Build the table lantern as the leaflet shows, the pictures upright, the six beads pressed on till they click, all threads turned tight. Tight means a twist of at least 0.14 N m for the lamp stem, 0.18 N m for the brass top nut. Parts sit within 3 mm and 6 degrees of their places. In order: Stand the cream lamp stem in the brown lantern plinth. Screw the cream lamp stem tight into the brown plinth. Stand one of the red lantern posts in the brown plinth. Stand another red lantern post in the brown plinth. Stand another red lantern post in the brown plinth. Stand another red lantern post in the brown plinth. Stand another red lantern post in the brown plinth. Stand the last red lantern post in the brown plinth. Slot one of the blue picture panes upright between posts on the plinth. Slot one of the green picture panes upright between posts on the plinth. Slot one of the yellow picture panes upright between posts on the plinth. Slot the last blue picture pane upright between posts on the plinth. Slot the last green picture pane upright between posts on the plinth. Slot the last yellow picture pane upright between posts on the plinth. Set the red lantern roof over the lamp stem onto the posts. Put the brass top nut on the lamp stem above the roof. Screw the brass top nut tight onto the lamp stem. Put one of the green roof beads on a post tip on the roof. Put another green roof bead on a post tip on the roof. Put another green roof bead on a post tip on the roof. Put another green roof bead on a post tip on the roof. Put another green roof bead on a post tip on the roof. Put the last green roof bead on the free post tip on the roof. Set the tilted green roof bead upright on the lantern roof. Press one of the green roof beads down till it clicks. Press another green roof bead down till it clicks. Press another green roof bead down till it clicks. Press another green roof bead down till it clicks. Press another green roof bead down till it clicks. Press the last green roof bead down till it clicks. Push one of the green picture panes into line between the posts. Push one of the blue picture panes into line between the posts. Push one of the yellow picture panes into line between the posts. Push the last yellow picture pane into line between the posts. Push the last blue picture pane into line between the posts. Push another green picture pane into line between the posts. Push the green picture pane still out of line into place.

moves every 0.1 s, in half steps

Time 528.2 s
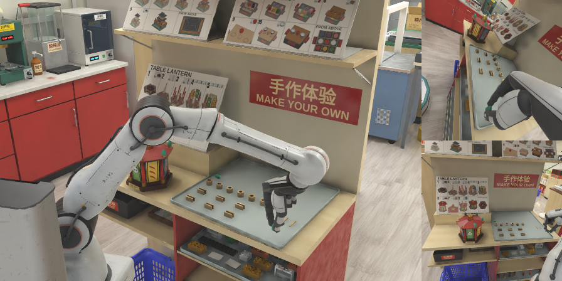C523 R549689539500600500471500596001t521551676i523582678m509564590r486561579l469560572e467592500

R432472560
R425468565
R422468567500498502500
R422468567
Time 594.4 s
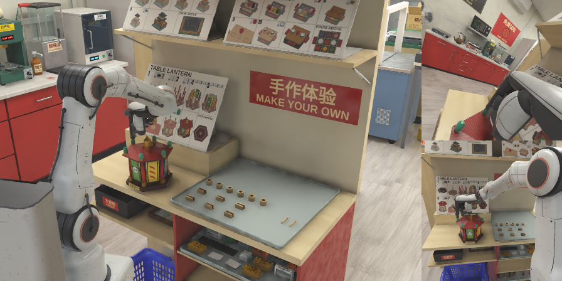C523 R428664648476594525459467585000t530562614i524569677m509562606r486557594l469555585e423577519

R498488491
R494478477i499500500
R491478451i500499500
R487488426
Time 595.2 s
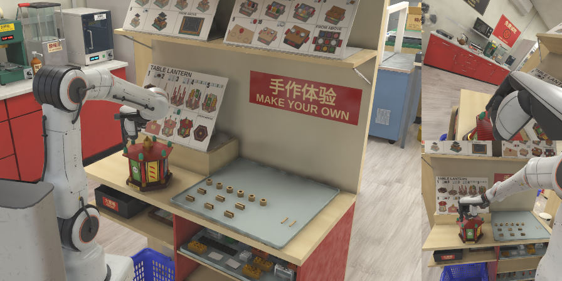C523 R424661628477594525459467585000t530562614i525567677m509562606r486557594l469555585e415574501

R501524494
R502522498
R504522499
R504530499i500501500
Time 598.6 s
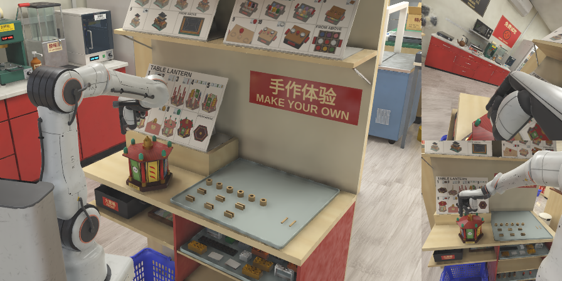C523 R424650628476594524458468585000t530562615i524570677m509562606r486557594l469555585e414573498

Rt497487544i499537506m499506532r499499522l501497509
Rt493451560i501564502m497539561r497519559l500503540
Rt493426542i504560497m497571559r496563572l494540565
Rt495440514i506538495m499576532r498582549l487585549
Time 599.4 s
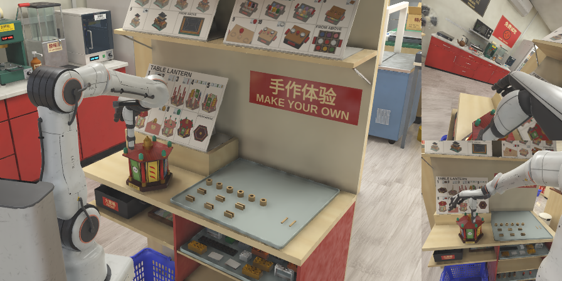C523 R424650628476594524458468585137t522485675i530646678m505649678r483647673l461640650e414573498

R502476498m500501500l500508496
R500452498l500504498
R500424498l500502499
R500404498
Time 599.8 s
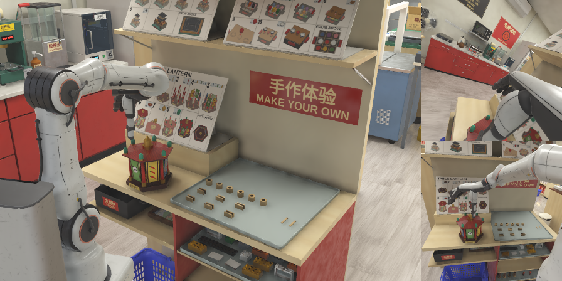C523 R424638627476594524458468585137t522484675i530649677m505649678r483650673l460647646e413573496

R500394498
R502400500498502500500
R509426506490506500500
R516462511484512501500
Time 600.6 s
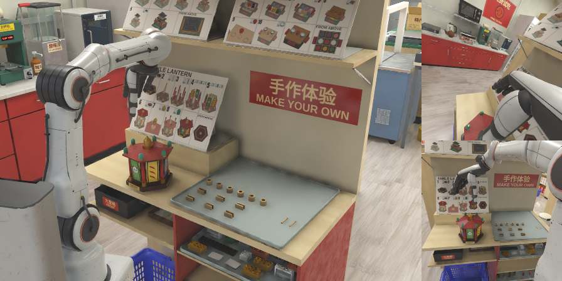C523 R431626631477597502475492597137t522484675i530649677m505649678r483650673l460647646e416574504

R529546518469520500500
R529546520471522501500
R527546517471522501500
R530548516469520500500
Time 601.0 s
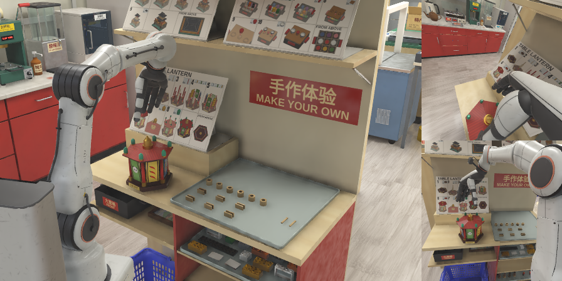C523 R437636634474595483492516598137t522484675i530649677m505649678r483650673l460647646e421576516

R531548518469520500500
R529546518471520501500
R530548516471520501500
R530548516471520501500
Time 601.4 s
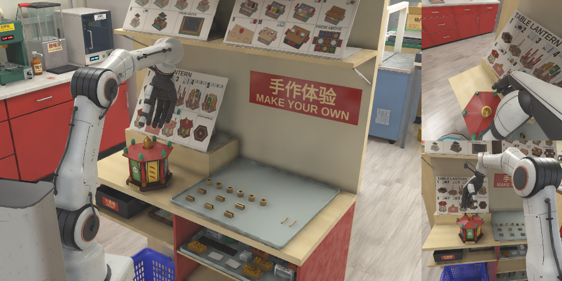C523 R443647638469589466507538592137t522484675i530649677m505649678r483650673l460647646e427582531

R529548518469520500500
R529548518469520502500
R530550516469520502500
R530550514469520500500
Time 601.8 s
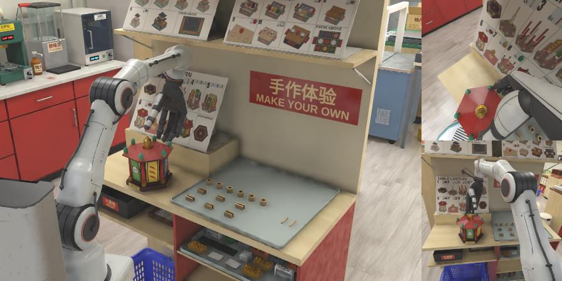C523 R450657641461578451520559578137t522484675i530649677m505649678r483650673l460647646e434593547

R526550513471518501500
R522548510475516501500
R512554502484510501500
R500554492494504501500
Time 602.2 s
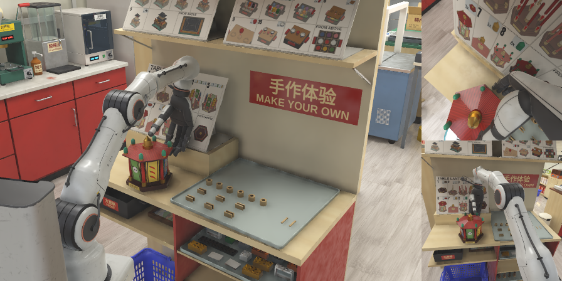C523 R453669643454569444527571565137t522484675i530649677m505649678r483650673l460647646e439606558

R489542482
R486530479
R490516486
R495504495
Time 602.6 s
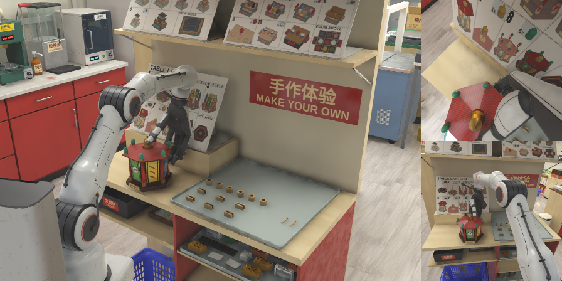C523 R451675640454569444527570566137t522484675i530649677m506649678r483650673l460647646e437602555

R498498498
hold
hold
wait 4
R495498493
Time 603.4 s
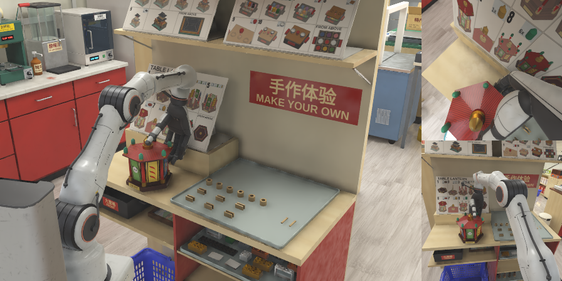C523 R451675640454570444527570566137t522484675i530649677m506649678r483650673l460647646e437602555

R492498488
R492498488
R492498490
R494498491
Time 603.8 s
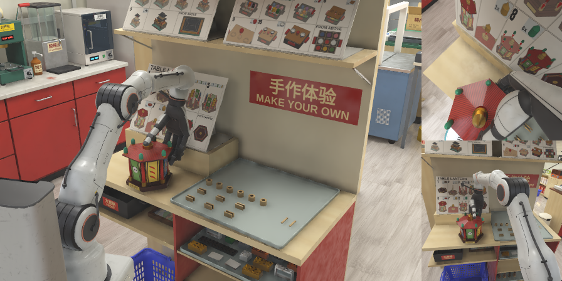C523 R449675638454570445527570566137t522484675i530649677m506649678r483650673l460647646e436599553

R494498491
R493498493
R493498493
hold
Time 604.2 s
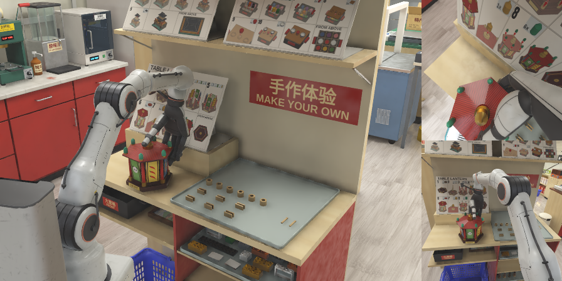C523 R448675636454570445528570566137t522484675i530650676m506649678r483650673l460647646e435598552

hold
Ri501497501
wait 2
R500498498
R504498501i500497501
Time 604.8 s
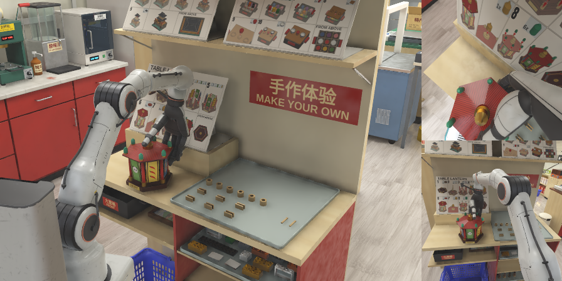C523 R448675637455570445528570566137t522484675i530649677m506650678r483650673l460647646e435598552

R513500508500500502500
R520500514502504502500
R525502507505510505500i500502499
R528502493509518508500i500504499
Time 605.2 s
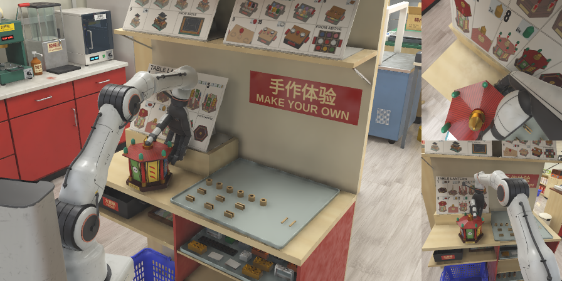C523 R452675639451570447528570566137t522484675i530644679m506650678r483650673l460647646e438600553

R530502481514526511500
R529504475516528511500i500505498
R526504468516530511500
R521504463516530511500
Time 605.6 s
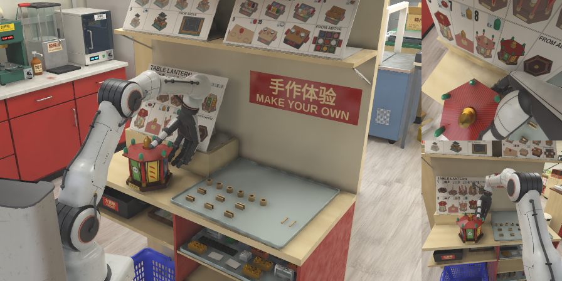C523 R457676635436569466536565567137t522484675i530643679m505650678r483650673l460647646e440593543

R514504458516528511500
R508506455516528511500
R500506455516528511500
R494504454514528511500
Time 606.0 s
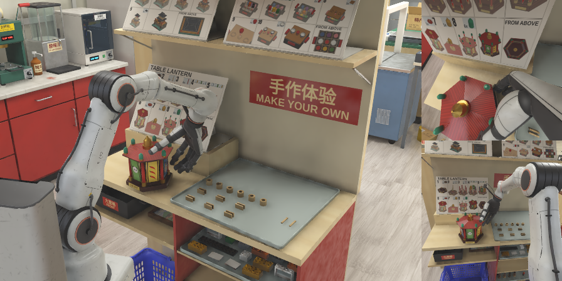C523 R459678628425565490544561566137t522484675i529642679m505650678r483650673l460647646e438584529

R488504455515528509500
R485504459513526508500
R482502468509518508500
R481500480505510505500
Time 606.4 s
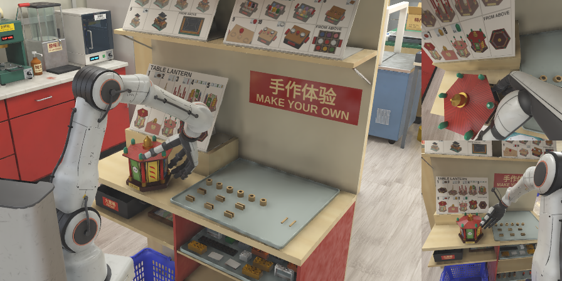C523 R456679620421560511552558563137t522484675i529642679m505650678r483650673l460647646e432579518

R481498492502504502500
R484498499
R486498501500500500500
R488498500i501507498
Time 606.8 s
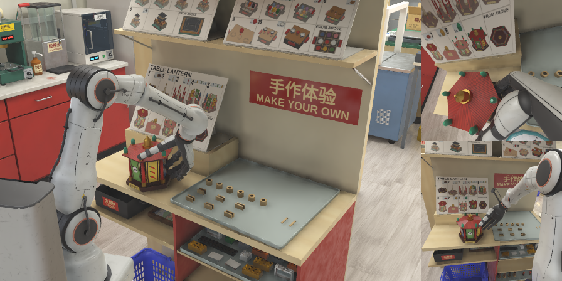C523 R452678620420559513553557563137t522484675i529643679m505650678r483650673l460647646e429577516

R488498500i501507498
R486500501i502506498
hold
hold
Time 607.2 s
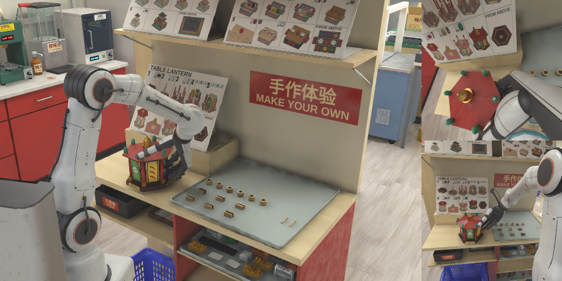C523 R451678620421559514554557562137t522484675i529651676m505650678r483650673l460647646e428577515

Ri502500500
hold
Ri502500500
Ri503499500
hold
R498500500
R502498498i503500500
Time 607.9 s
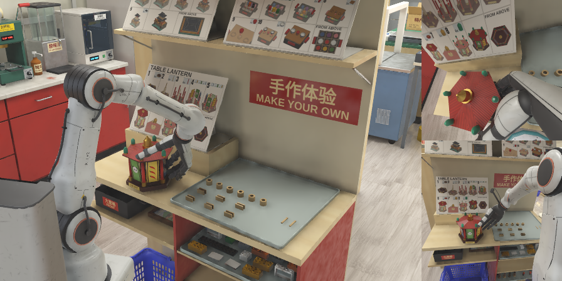C523 R451678620421560514554557562137t522484675i530648677m505650678r483650673l460647646e428577515

R512490500
R524480500
R537464499502498500500
R541448500502500498500i499504498
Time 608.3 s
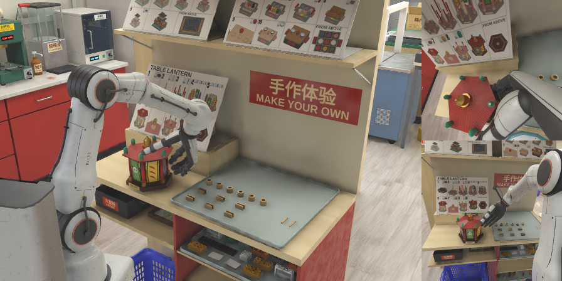C523 R457673620421559514553557563137t522484675i532644678m505650678r483650673l460647646e430578516

R529430499505502493500i498504498
R511422498510504488500
R499442496515508485500
R496474497518510481500
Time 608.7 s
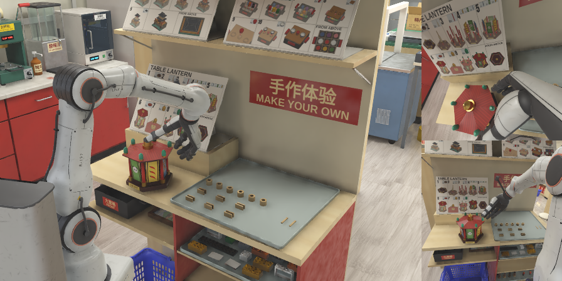C523 R460660621428565523562545564137t522484675i530642679m505650678r483650673l460647646e424575508

R498496500520512479500
R498504498521512477500
R503508496521512475500
R507510495523514476500
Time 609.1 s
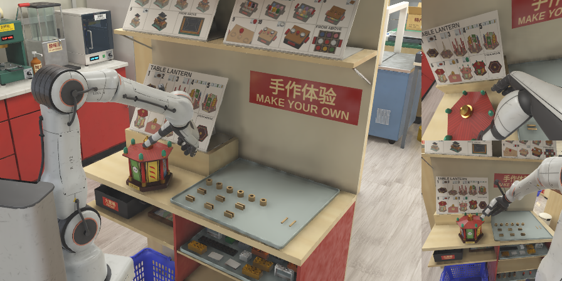C523 R462661622443572540573523564137t522484675i530642679m505650678r483650673l460647646e416573499

R512512492523514476500
R516512489521514475500
R516512491518512481500
R514514492515510485500
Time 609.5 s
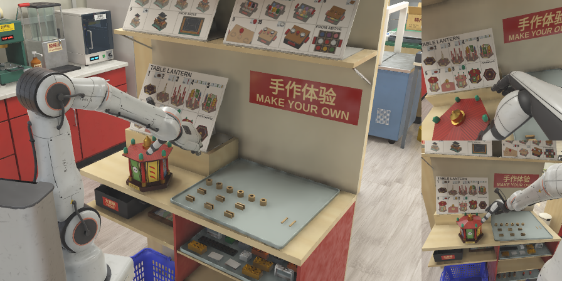C523 R466663621459573555581501559137t522484675i530642679m505650678r483650673l460647646e410573492

R514514492513508486500
R509520494510508488500
R507532495508506491500
R505540497508506491500
